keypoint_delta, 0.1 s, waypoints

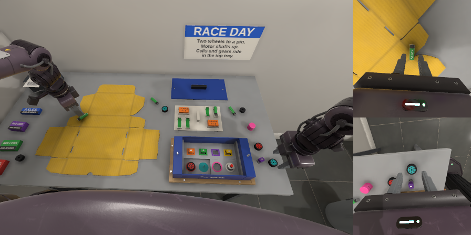R 379 584 195, 0 100 0, -3 0 -100, 46. L -435 580 411, 0 100 0, -65 0 76, 29. Base. Head 7 57. Camera 640, 0 84 54, 100 0 0

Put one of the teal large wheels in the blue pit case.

R501516501501500500499500500 L500499500501500500500500499 B500500500 E498499
